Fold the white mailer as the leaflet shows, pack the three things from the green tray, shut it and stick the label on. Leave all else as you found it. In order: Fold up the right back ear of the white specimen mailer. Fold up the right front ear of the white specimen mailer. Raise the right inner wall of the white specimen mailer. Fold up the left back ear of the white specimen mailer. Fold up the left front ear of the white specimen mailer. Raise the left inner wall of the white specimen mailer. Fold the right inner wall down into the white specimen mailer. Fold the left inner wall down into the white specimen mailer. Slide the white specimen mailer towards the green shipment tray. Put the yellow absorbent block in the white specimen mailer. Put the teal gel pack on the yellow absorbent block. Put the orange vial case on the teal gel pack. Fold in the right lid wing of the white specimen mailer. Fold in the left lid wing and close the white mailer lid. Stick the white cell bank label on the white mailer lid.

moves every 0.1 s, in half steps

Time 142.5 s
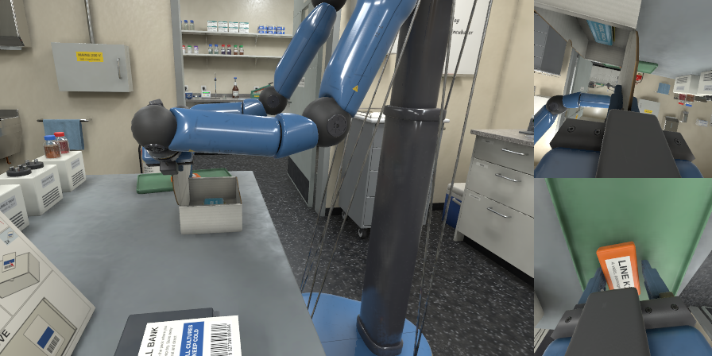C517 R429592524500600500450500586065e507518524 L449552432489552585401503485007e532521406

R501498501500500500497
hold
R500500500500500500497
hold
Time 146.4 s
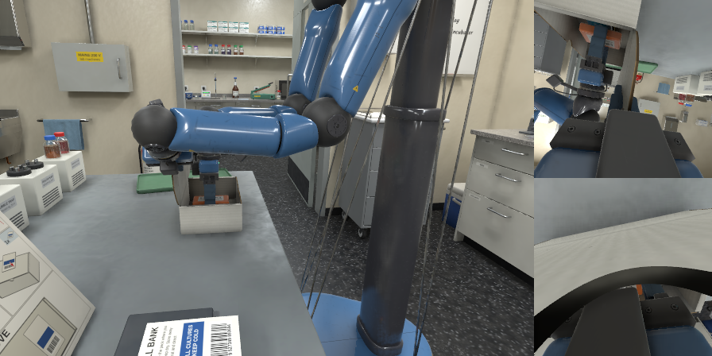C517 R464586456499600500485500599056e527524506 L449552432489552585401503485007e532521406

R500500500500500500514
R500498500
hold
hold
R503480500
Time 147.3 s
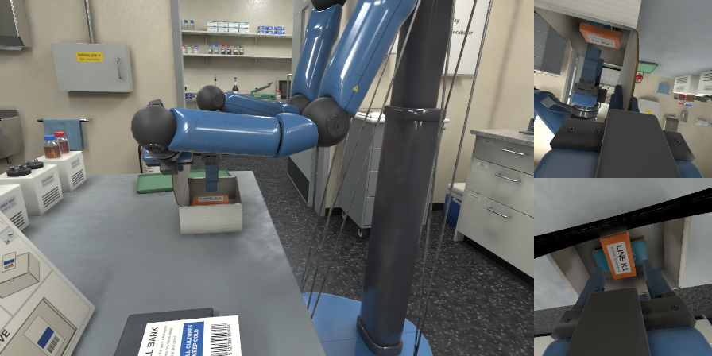C517 R466571459499600496492504600070e530525509 L449552432489552585401503485007e532521406

R500462584470552500500
R493484599466562499500
R491490602463564499500
R484486601462562495500
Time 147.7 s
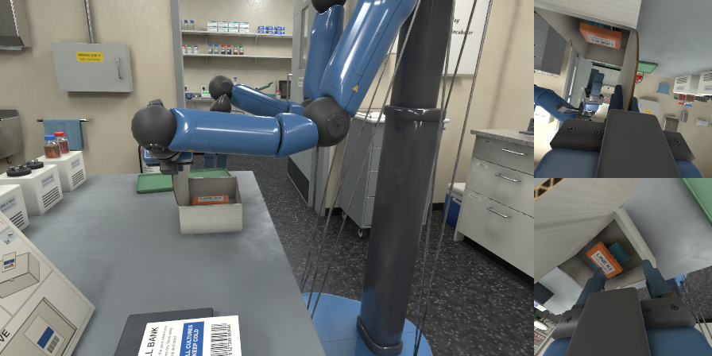C517 R464565479492596472535529589070e542528521 L449552432489552585401503485007e532521406

R472480599460558485500
R458476591456550477500
R446470583452542467500
R433466574451536461500
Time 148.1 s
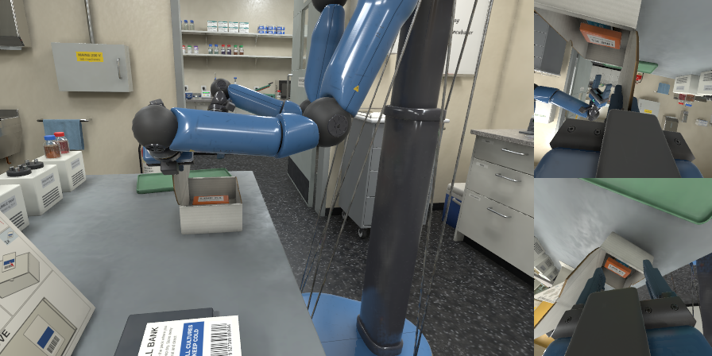C517 R456560500492583444571544555070e538528525 L450552432489552585401503485007e532521406

R424466560454532455500
R418472528461528451500
R410478489469522448500
R413486464479516449500
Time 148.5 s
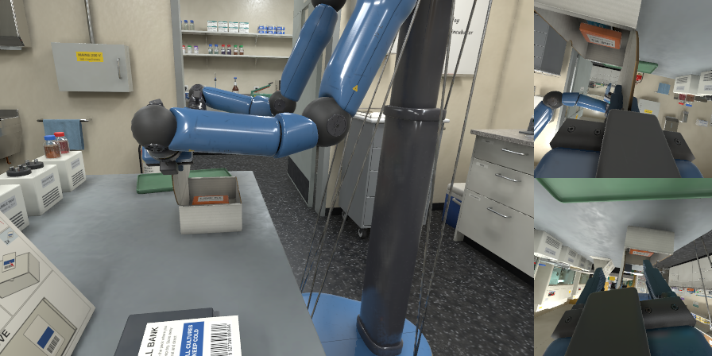C517 R437553506505562422593525525070e512520533 L449552432489552585401503485007e532521406

R426490460485512457500
R434494462488512462500
R450500457492510471500
R484512440497504486500
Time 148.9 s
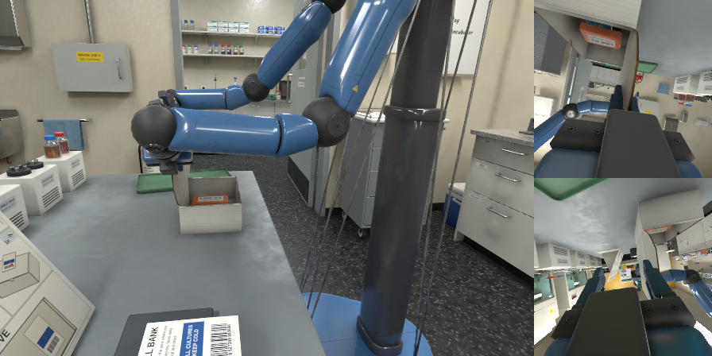C517 R422552497515551415599498516070e491507534 L449552432489552585401503485007e532521406

R521520438
R555512466
R573502488
R574500484
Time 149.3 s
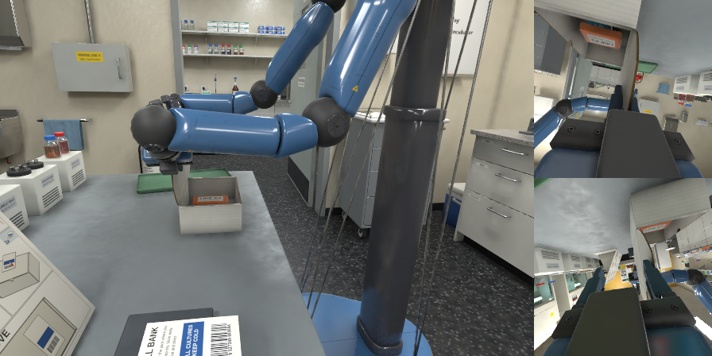C517 R432554489515551415599497516069e502515529 L449552432489552585401503485007e532521406

R565498464
R550500445
R534500433
R519500431
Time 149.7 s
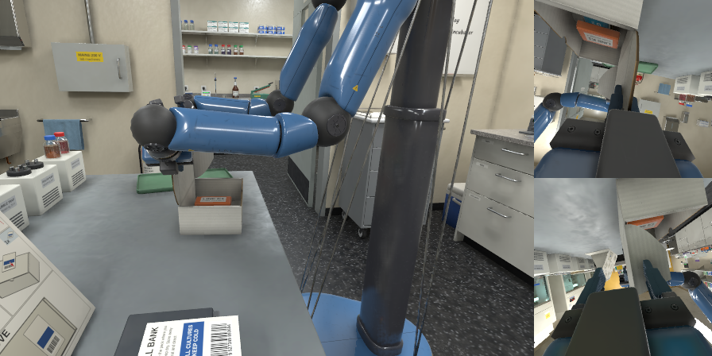C517 R443554479516551415599497516070e514521525 L450552432489552585401503486007e532521406

R510500444
R503500470
hold
hold
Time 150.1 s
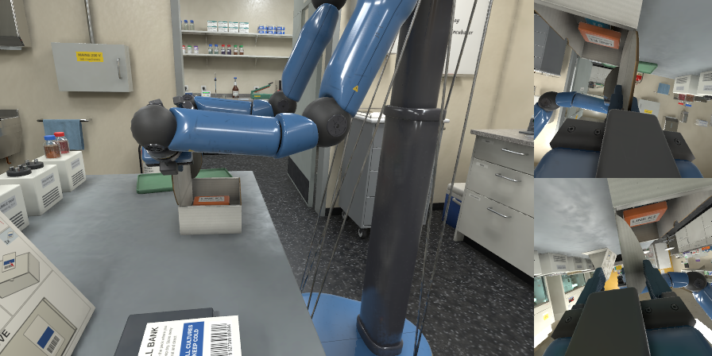C517 R445554471516551415599497516070e515522523 L449552432489552585401503485007e532521406

hold
R503500500500500500460
R504500498500500500460
R504500498500500500460
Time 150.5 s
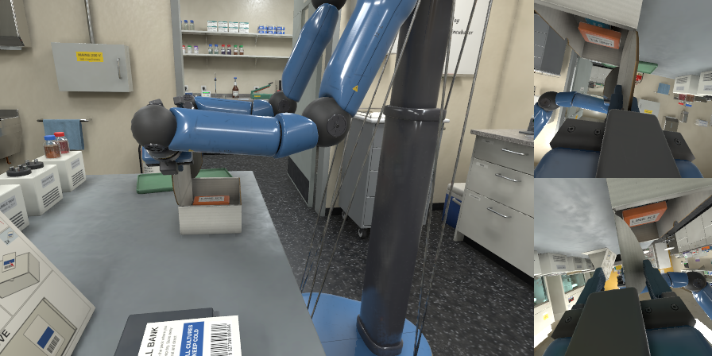C517 R445554471516551415599497516070e516522523 L449552432489552585401503485007e532521406

R504500498
R504500498499500501460
R504500498499500501460
R504500498500500500470
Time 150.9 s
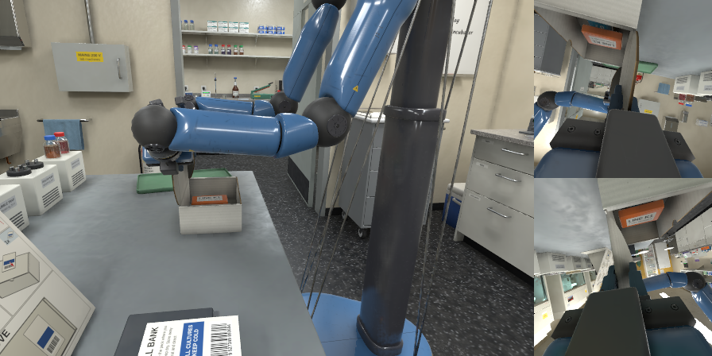C517 R446554471516550415599497516016e517522523 L449552432489552585401503485007e532521406

hold
hold
L500498500501500499540
L501498499501500499540
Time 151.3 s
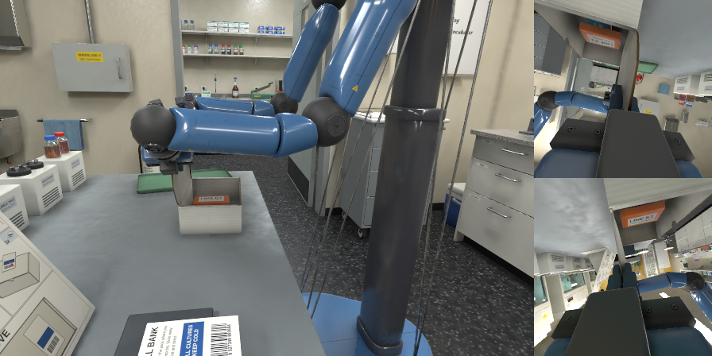C517 R446554471516550415599497517008e517522523 L449552432489552585401503486007e532521406

L501498499500500500540
L501498493500500500540
L504496469500500500529
L507494442500502500500
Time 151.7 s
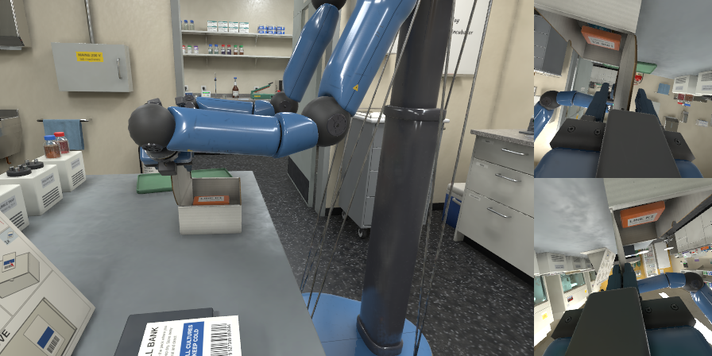C517 R446554471516550415599497517008e517522523 L450551427490552585401503486050e532521405

L509492422501504499500
L507490409501506499500
L496492412500506500500
L478496426
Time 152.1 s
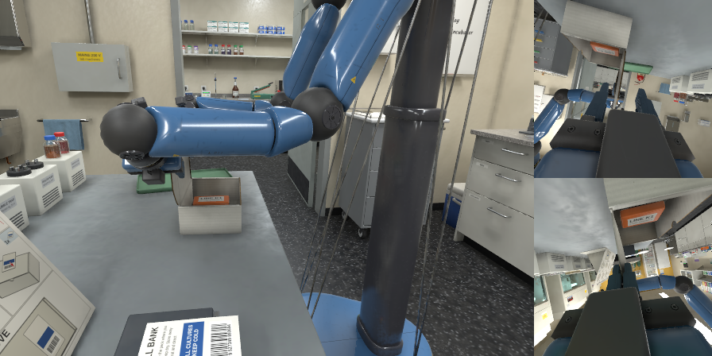C517 R446554471516550415599497517008e517522523 L450550408493551585401504489050e526516397

L448504453
L424510480
L443516521
L479520559
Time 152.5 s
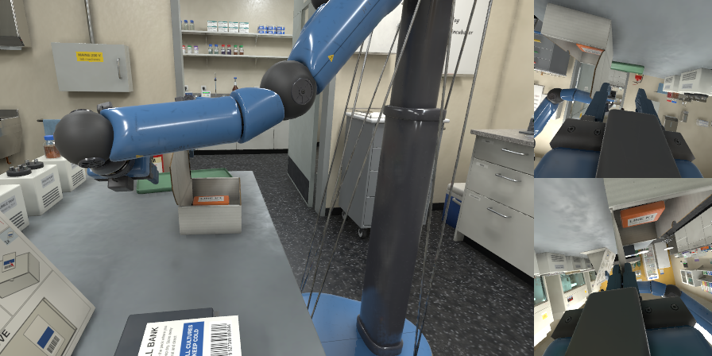C517 R446554471516550415599497517008e517522523 L438553407493551586401504490050e512505390

L523516558
L558506534
L571502529
R503500500 L564500542
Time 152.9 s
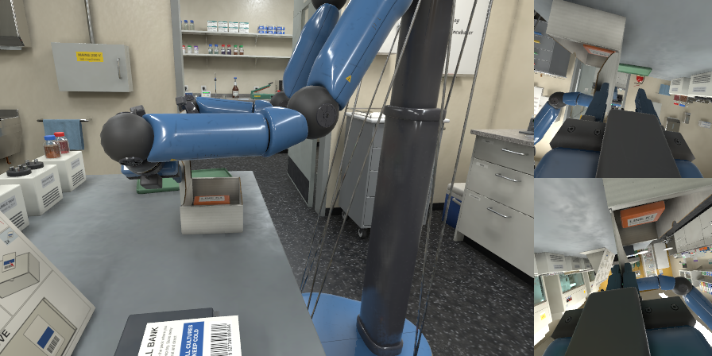C517 R447554471517550415598497518008e517522523 L449554416493552585401503489049e524516398

L544500562
L525500574
L509500573
L500500565
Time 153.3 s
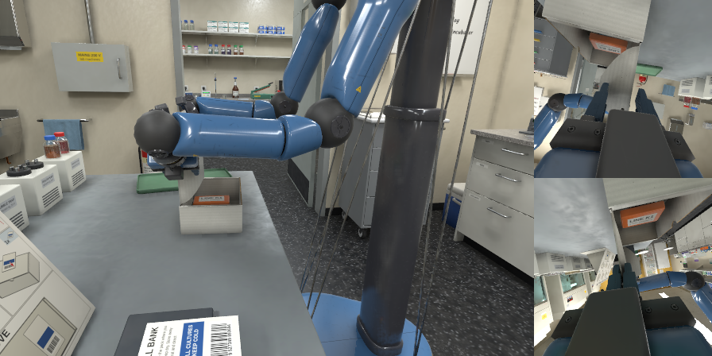C517 R446554471516550415599497517008e517522523 L454554431493552585401504490050e533521406

L496498540
L498500514
hold
hold
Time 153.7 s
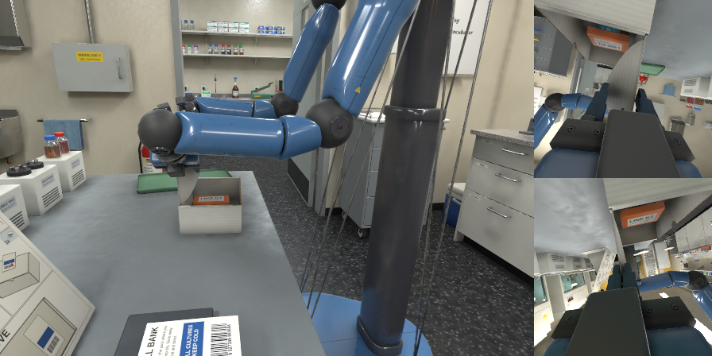C517 R446554471516550415599497516008e517523523 L453554435493552585401504490050e534522408

L497498500500502500460
L492498500500506500460
L490500499500506500460
L490500499500504500500
